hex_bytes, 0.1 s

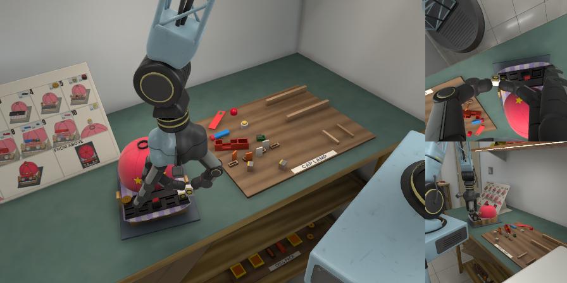R -88 540 494, 4 100 1, -100 4 -3, 11, tips 0 -19 158, 30 108 170, 0 15 161, -30 99 174. Camera 656, -4 64 77, 100 6 0

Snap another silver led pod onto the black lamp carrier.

7FA9497F67EE7FF754FFF800800800800800800800800800800800800
